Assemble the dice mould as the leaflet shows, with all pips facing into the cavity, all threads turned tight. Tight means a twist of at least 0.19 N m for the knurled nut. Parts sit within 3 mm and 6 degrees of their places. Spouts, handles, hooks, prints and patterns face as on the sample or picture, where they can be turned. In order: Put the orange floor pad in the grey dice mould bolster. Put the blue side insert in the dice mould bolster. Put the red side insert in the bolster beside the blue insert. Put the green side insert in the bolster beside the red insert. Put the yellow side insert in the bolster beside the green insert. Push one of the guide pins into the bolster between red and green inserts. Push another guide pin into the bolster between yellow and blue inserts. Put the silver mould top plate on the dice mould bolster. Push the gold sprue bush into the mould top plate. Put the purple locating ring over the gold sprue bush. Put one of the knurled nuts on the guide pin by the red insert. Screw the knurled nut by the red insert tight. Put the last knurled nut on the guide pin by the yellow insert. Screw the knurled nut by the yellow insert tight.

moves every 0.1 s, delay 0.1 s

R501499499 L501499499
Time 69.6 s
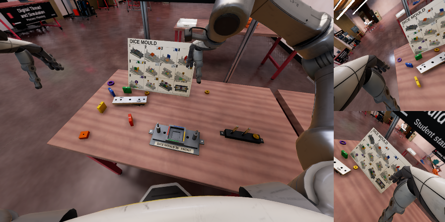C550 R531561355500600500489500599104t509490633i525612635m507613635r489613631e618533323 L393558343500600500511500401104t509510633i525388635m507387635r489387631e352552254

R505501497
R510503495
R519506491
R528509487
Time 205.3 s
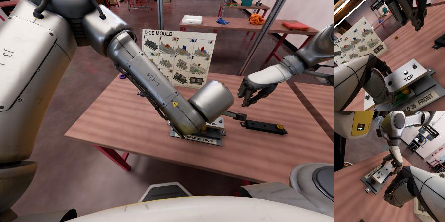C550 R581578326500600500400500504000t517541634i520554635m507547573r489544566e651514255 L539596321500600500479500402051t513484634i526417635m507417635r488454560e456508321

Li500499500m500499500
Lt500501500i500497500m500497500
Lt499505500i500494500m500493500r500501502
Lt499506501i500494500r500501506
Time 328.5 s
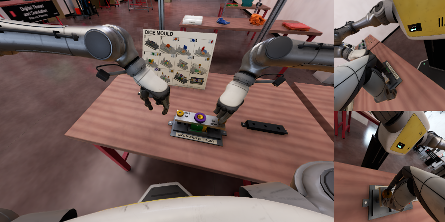C550 R561591316500600499424499435013t515530634i516570635m507548568r489547560e647529286 L495578317500600500407500538023t514476634i516422636m507453580r489456571e389517305

R499499499500501500500t501512497
Rt501512497
Rt501512497
Rt501509498i502490498
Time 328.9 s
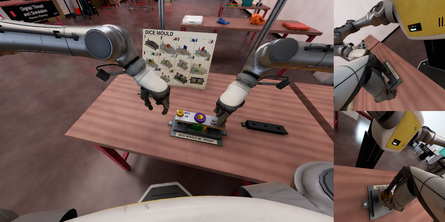C550 R561591316500600499422499437013t515530634i516570635m507548568r489547560e647528285 L495578317500600500407500538023t514476634i516422636m507453580r489456571e390517305

Rt500503499i500497499
Rt500499500i499500500
Ri500501500
Rt500499500
Ri500501500
Rt500497500i500503500
Rt499497500i500504500
Rm500499502r500499502
Rt500499500m500499506r500497506
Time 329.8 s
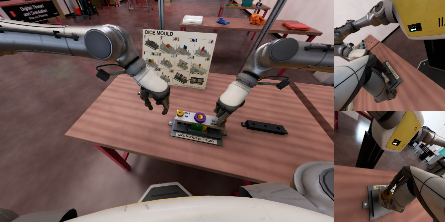C550 R561591316500600499422499437019t514526634i516575636m507548568r489547560e647528285 L495578317500600500407500538023t514476634i516422636m507453580r489456571e389517305

Rm500498508r500497507
Rm499499508r500498507
Rm499500506r500499505
Rm500500502
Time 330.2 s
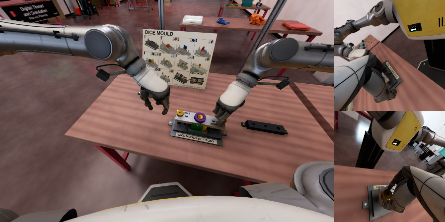C550 R561591316500600499423499437020t514525634i516576636m507546577r489544569e647528285 L495578317500600500407500538023t514476634i516422636m507453580r489456571e389517305

Rm500501502r500500502
hold
R499499499500498500500
R499499499500487500500
R499499499500475500500
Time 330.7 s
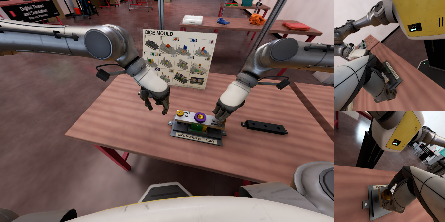C550 R561591316500600499424499435021t514525634i517576636m507547580r489543571e646529287 L495578317500600500407500538023t514476634i516422636m507453580r489456571e389517305

R499499500500469500500
R499499500500468499500
R499499499500468499500
R498499498500468499500
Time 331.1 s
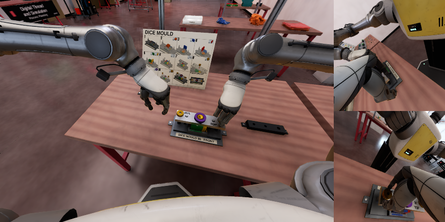C550 R561591316500600499454499411021t514525634i517577636m507547580r489543571e642533296 L495578317500600500407500538023t514476634i516422636m507453580r489456571e389517305

R498499498500468500500
R499499499500468500500
R499499499500470499500
R499500499500481499500
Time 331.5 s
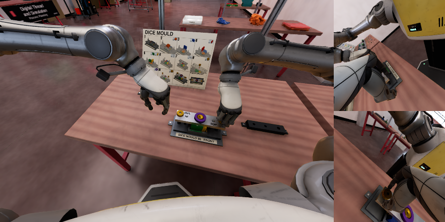C550 R561591316500600499504499400021t514525634i517576636m507547580r489543571e633539309 L495578317500600500407500538023t514476634i516422636m507453580r489456571e390517305

hold
hold
R500499498501500500500
hold
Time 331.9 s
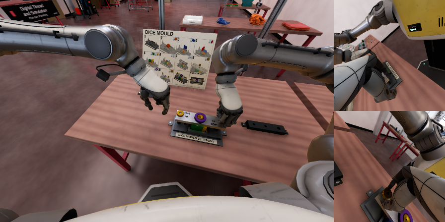C550 R561591316501600499516499401021t514525634i517576636m507547580r489543571e632539311 L495578317500600500407500538023t514476634i516422636m507453580r489456571e390517305

hold
hold
Rt501503500i500495500
Rt501505500i500494500
Ri500493499
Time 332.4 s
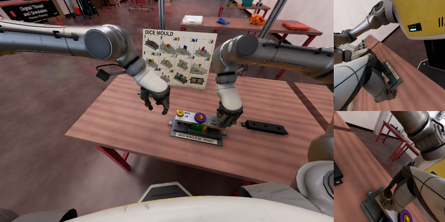C550 R561591316500600500516500401018t515526634i517574636m507547580r489543571e632539311 L495578317500600500407500538023t514476634i516422636m507453580r489456571e390517305

Rt501504500
Rt500499500i500497499
Rt500505499i500493499m500500499r500500499
Rt501510497i502488497m500500497r500500497
Rt501513497i502485496m500500496
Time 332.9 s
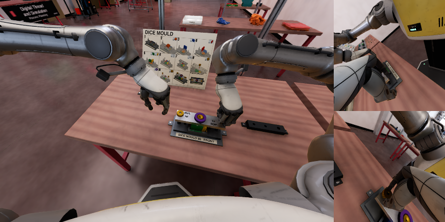C550 R561591316500600500516500401013t515529634i516571636m507547579r489543571e632539311 L495578317500600500407500538023t514476634i516422636m507453580r489456571e390517305

Rt501512497r500500497
Rt501512497m500500497r500500497
Rt501512497m500500497r500500497
Rt501512497m500500497r500500497
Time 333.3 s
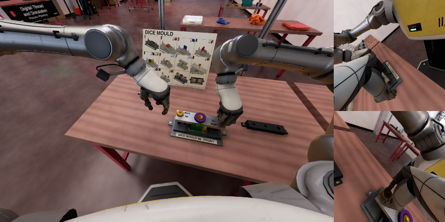C550 R561591316500600500516500401012t515530634i516571636m507547574r489543566e632539311 L495578317500600500407500538023t514476634i516422636m507453580r489456571e390517305

Rt501512497m500500497r500501497
Rt501512497m500500497r500501497
Rt501512497m500500497r500501497
Rt501512497m500500497r500501498
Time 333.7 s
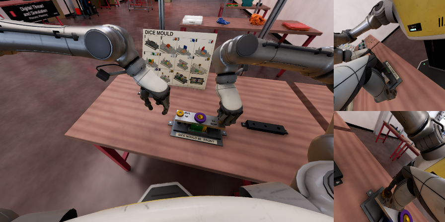C550 R561591316500600500516500401012t515530634i516571636m507547570r489545562e632539311 L495578317500600500407500538023t514476634i516422636m507453580r489456571e390517305

Rt501512497m500501497
Rt501512497r500502499
Rt501512497
Rt501512497
R500499500500507500500t501512497
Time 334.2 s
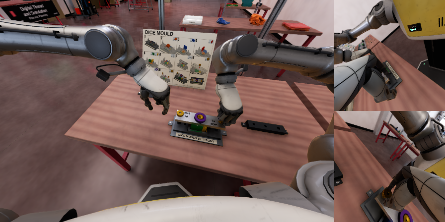C550 R561591316500600500516500401013t515530634i516571636m507548568r489547560e632539311 L495578317500600500407500538023t514476634i516422636m507453580r489456571e390517305

R500499499500519500500t501512497
R499499499500529500500t501511497
R500499499500532500500t501512497
R500499499500532500500t501512497
